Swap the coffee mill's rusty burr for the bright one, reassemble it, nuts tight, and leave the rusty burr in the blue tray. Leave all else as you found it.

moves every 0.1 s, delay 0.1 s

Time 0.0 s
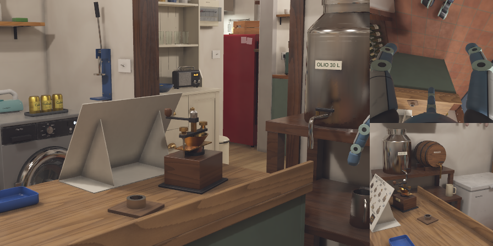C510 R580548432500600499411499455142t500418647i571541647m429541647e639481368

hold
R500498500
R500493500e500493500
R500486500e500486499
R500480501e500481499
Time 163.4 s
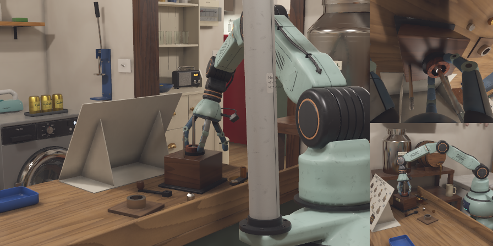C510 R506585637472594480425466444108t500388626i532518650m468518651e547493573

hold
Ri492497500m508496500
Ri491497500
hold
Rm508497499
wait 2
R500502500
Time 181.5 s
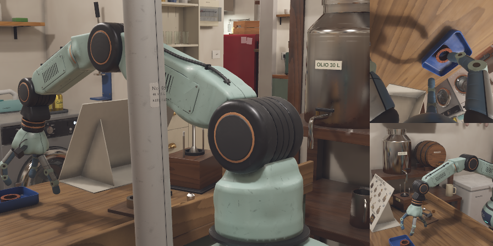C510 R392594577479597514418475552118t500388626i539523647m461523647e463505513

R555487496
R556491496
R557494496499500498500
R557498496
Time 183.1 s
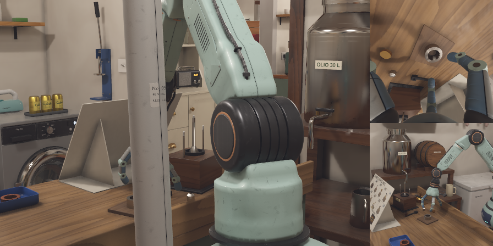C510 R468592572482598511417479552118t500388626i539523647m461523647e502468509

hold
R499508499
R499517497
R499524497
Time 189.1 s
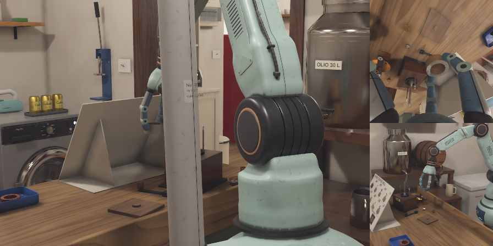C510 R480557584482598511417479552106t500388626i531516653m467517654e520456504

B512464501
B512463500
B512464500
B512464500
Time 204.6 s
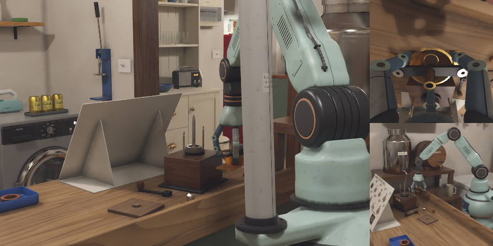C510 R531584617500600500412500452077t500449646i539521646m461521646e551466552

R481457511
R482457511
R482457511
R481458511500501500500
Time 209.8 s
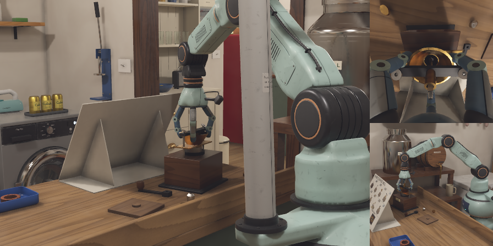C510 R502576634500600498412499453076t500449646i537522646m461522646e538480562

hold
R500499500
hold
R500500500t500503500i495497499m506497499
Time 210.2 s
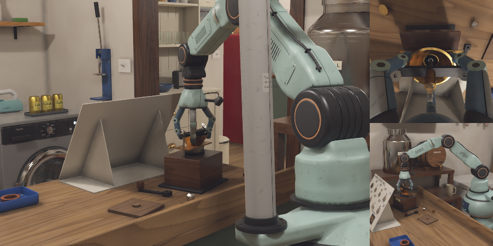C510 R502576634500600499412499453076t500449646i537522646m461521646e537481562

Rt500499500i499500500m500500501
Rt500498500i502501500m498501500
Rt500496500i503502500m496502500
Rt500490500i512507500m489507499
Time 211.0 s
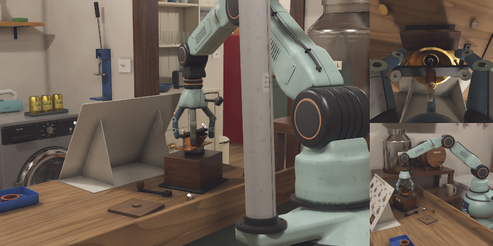C510 R502576634500600498412499453107t500437646i553531647m448529647e537481562

Rt500501500
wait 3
R500499500501500500500t500506500i496497500m505497500
Rt500512500i490494500m510494500
R500499500i490494500m510494500
R500499500t500507500i490495500m504498500
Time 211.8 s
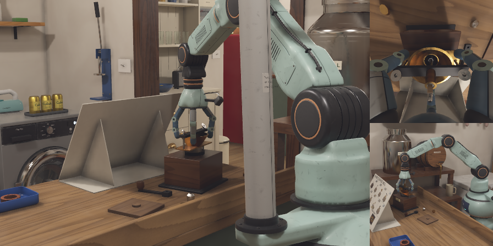C510 R502576634500600499412500453095t500445646i549528647m452527647e538480562

R500497500t500492500i496498500m504498500
R500495500t500493500i499500500m501500500
R500493500t500499500i496497499m506497499
R500493500t500508500i490494498m512493498
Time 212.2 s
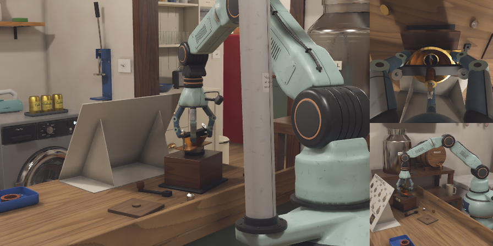C510 R502575634500600499412500453087t500444647i542524647m457525647e538480562

Rt500512499i485491497m516491497
Ri486493498
R500500500t500510500m514492498
R500503500
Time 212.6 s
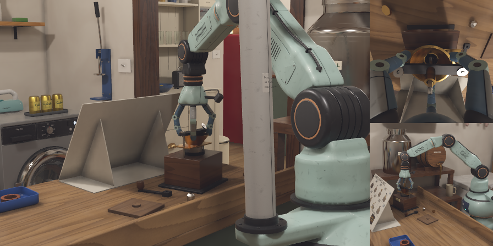C510 R502574634500600499412500453082t500446646i540523646m460524646e538479561

R500505500m513492498
R501507500i488493498
hold
R500502500i493493498m509491498
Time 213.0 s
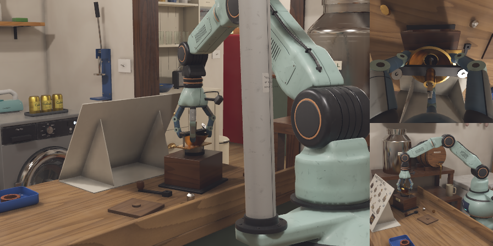C510 R502576634500600499412500453077t500447647i536522646m463523646e537480562

hold
hold
Rt500506500i496495499m507494499
Rt500502500i498498500m502498500
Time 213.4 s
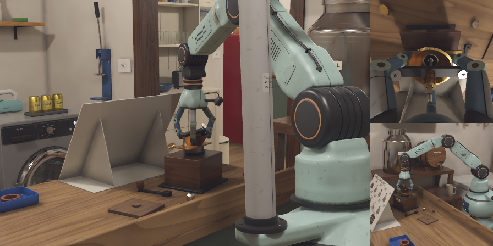C510 R502576634500600499412500453076t500448647i535522646m463522646e537480562

Rt500499500i501501500m499501500
Rt500497500i503502500m497501500
Rt500495500i504502500m496502500
Rt500487500i518509500m484508500
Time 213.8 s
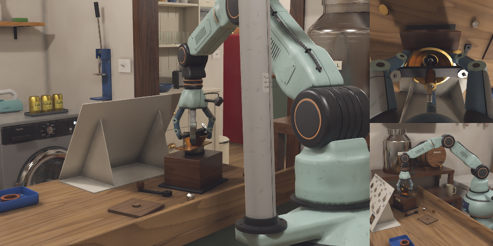C510 R502576634500600499412500453081t500445647i538523646m461524647e537480562

Rt500492500i516508500m486507500
Rt500499500i510505500m491504500
hold
Rt500502500
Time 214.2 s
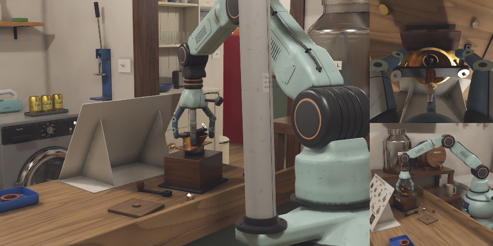C510 R502576634500600499412500453107t500438647i553531647m447531647e538480562

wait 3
R500499500t500505500i495497500m504498500
Rt500511500i490494500m510495500
Ri490494500m510494500
R500499500t500507500i491494500m510494500
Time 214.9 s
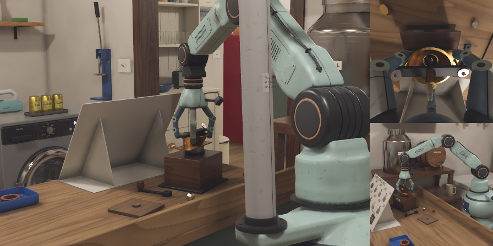C510 R502576634500600499412500453091t500447647i546527647m453527647e538480562

R500498500t500492500i496497500m504498500
R500496500t500494500i499499500m501500500
R500494500t500500499i495497499m505497499
R500494500t500509499i489494498m511493498
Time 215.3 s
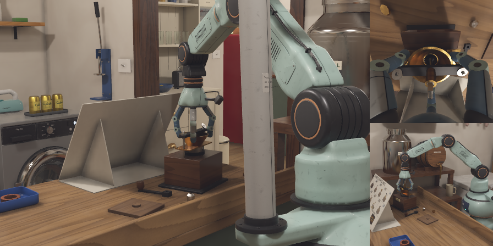C510 R502575634500600499412500453086t500443647i541524647m458525647e538480562

R500494500t500511499i486492497m515491497
R500494500
R500495500m513492498
hold
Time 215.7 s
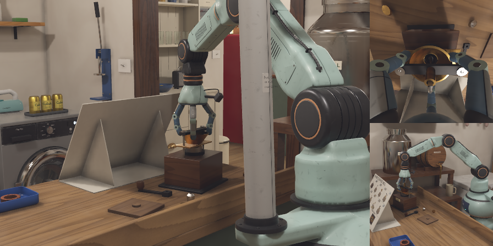C510 R502573634500600499412500453081t500446646i539522646m460523646e538479561

R501500500
R501501500
R500503500
R500504499
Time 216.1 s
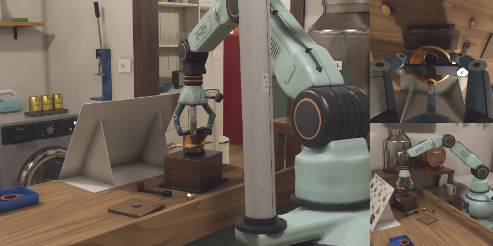C510 R502574634500600499412500453081t500446646i539522646m460523646e538479561

R500504499
R500504500
R500504500
hold
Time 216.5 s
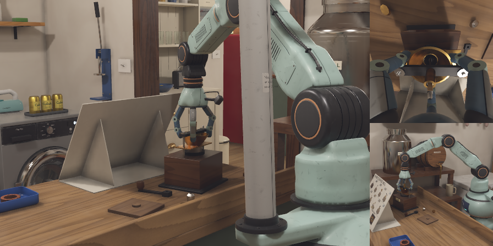C510 R502576634500600499412500453078t500447646i536522646m462523647e538480562

Rt500509500i492494499m510492498
hold
R500502500t500507500i494495499m507494498
Rt500502500i498498500m502498500
Rt500498500i501501500m499501500
Rt500496500i503502500m497502500
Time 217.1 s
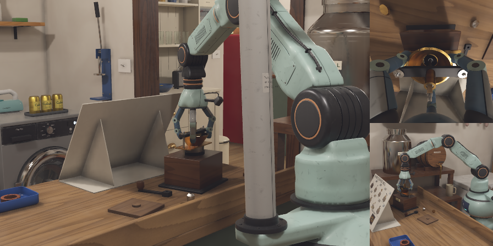C510 R502576634500600499412500453077t500447646i536522646m462523646e537480562

Rt500494500i505503500m496502500
Rt500490500i517509500m484508500
Rt500495500i515507500m487506500
Rt500499500i510505500
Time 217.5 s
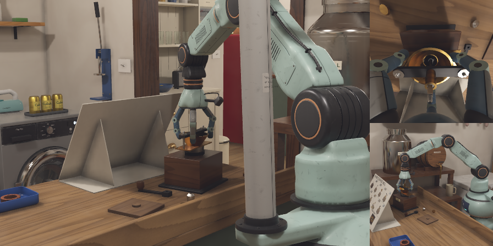C510 R502576634500600499412500453092t500440646i543526647m456527647e537480562

Ri503501500
hold
hold
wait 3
R500489500t500513500i490494500m510494500
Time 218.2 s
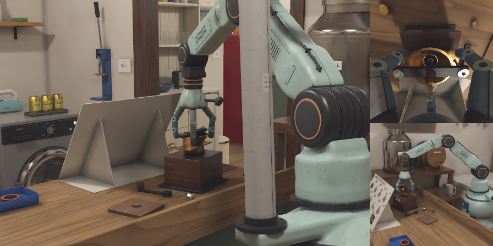C510 R502576634500600499412500453106t500439646i553530647m447531647e537480562

R501478500
R501470500t500510500i490494500m510494500
R500466500t500493500i490494500m510494500
R500464499t500490500i489494500m510494500
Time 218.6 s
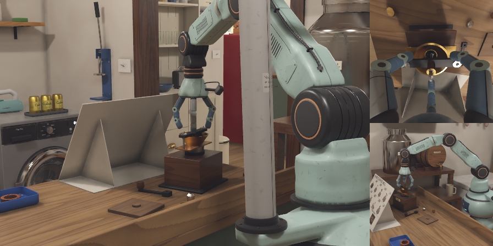C510 R502566634500600500412500453082t500451647i542524647m458525647e539478560

R499463496500499500500i489494500m510494500
R498466485500496500500i489494500m510494500
R497473472500493500500t500504500i499499500m501499500
R496491464500490500500t500515500i490495497m510494497
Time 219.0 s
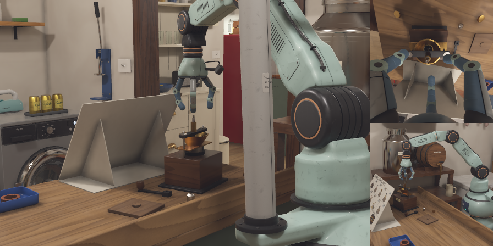C510 R502551630500600500414500449069t500441646i529517647m470517647e540472555

R495511461500489500500t500507500i496498500m504498500
R495527459499488500500t500512500
R495535458499487500500t500512500m501500501
R495539456500487500500t500512500
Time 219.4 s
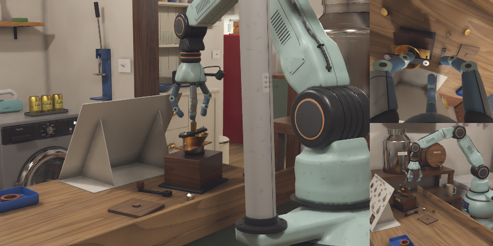C510 R500557612500600500424500435054t500455647i525515646m474515646e542463544

R495539455500487500500t500512500
R495539456499487500500t500509497i487492495m513492495
R495539457499488500500t500520492i473484486m526485486
R494539457500488500500t500504499i497498499m503498499
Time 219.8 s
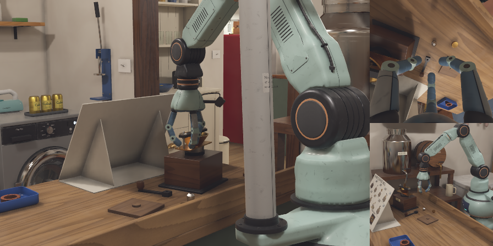C510 R498575593500600500438500422032t500471645i518511644m482511644e541460538

R494538456500487500500t500497503i512507505m488507505
R495535459500488500500
R496532466499490501500
R498526479499494501500
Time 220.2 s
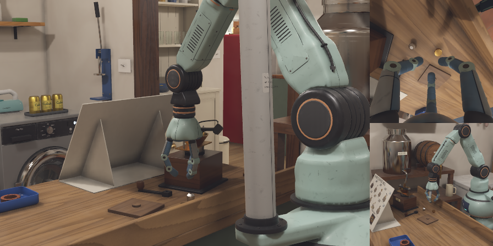C510 R496591574500600500453500412038t500472646i523513646m477513646e536461535

R499520491
R500511498
R500503500500500500500
hold
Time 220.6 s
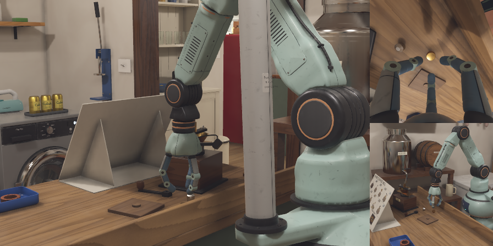C510 R496598571500600500456500410041t500471646i525514647m475514646e532463537

hold
R501508500
R501516500
R501522500
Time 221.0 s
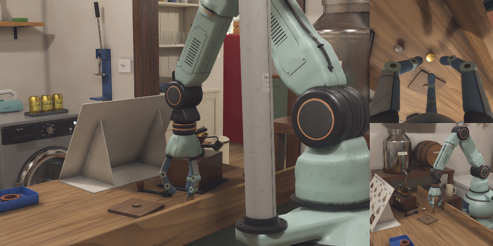C510 R496600570500600500456500410041t500471646i525514647m475514646e531464538

R500524500
R500521500
R500515500
R501508500
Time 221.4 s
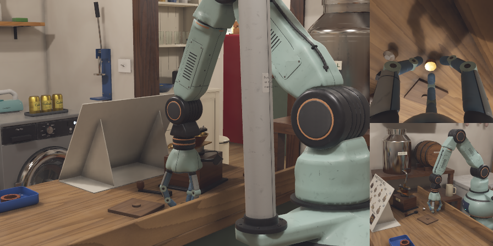C510 R496609570500600500456500410041t500471646i525514647m475514646e527469543

hold
R500500500
hold
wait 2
Rt500511500i490494500m509494500
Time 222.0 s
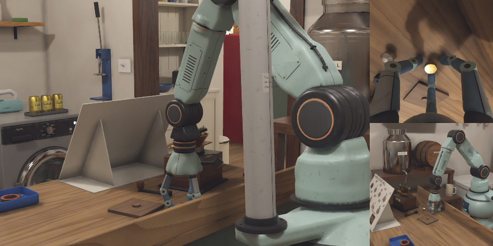C510 R496611571500600500456500410041t500471646i525514647m475514646e526471544

hold
Rt500511500i490494500m510494500
Rt500503499i495497498m504498499
Rt500507497i491495495m509495496
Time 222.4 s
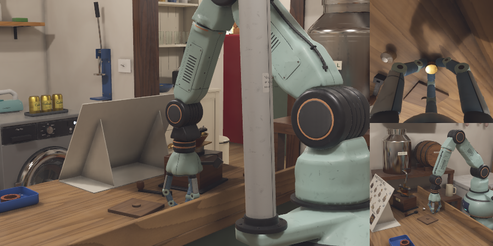C510 R496611571500600500456500410022t500482647i516510647m483509647e526471544

Rt500511494i485492491m514492492
R500498500i486492492m514492492
R500495500
R500493500
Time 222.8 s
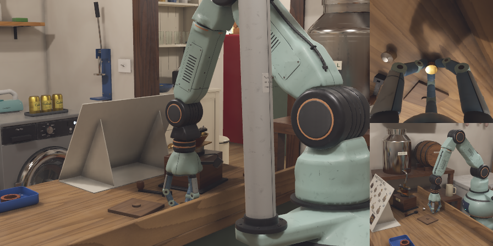C510 R496610571500600500456500410020t500483646i515509646m484509646e526471543

R500493500
R500495500
hold
hold
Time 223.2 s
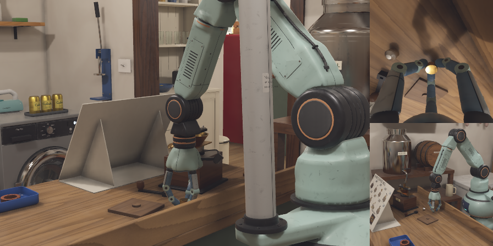C510 R496608571500600500456500410020t500483646i515509646m484509646e527469542

hold
R500493502500499500500
R500485505500498500500
R500480512500495500500
R500477519500492499500
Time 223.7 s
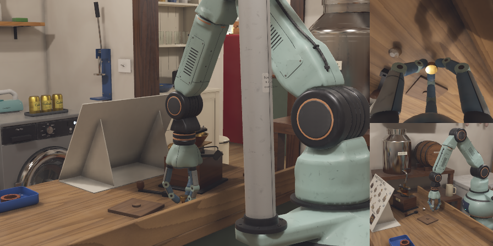C510 R496605572500600500457500410020t500483646i515509646m484509646e529467541

R499472526500489499500
R500467530500487500500
R500465531500487500500
R500465532500487500500
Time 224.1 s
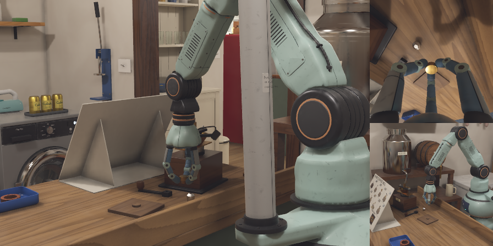C510 R496593582500600500472500404020t500483646i515509646m484509646e534464540

R499466532500486500500
R500466532500486499500
R500466531501487499500
R500465532501487500500
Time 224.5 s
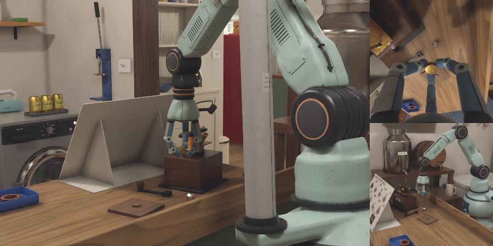C510 R495577596500600499492499400020t500483646i515509646m484509646e538463541

R499465532500487500500
R499466531500487500500
R500468530500487500500
R500470528500488499500
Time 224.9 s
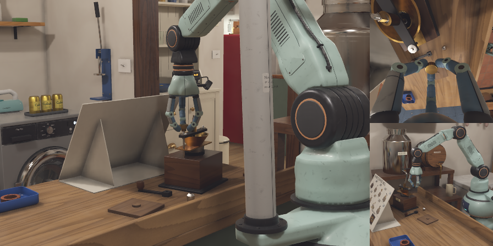C510 R495562610500600500512500401020t500483646i515509646m484509646e539464544

R500476523500491499500
R500485517500493500500i487491493
R500497510
R499506504501498500500
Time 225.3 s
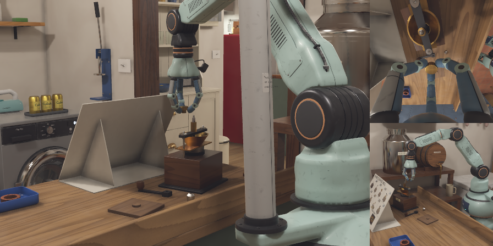C510 R495552620500600499527499404020t500483646i515509646m484509646e539467548

R499507501
hold
hold
hold
